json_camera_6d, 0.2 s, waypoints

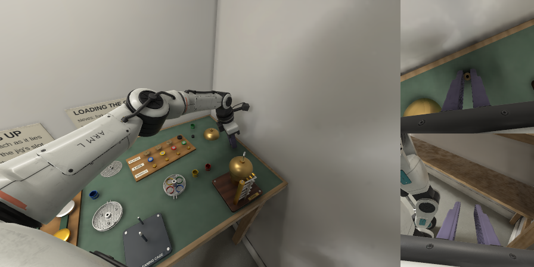R 212 496 434, -78 7 63, 49 -56 67, 30. L 162 51 700, 32 67 67, 24 62 -75, 15. Base. Camera 1361, 0 -77 -64
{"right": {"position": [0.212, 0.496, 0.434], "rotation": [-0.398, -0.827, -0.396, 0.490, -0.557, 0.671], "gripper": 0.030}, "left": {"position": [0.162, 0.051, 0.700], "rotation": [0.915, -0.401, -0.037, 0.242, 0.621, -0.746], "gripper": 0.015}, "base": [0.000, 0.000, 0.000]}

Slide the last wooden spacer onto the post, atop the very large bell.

{"right": {"position": [0.212, 0.496, 0.434], "rotation": [-0.398, -0.827, -0.396, 0.490, -0.557, 0.671], "gripper": 0.030}, "left": {"position": [0.162, 0.049, 0.698], "rotation": [0.915, -0.402, -0.038, 0.242, 0.622, -0.744], "gripper": 0.000}, "base": [0.000, 0.000, 0.000]}
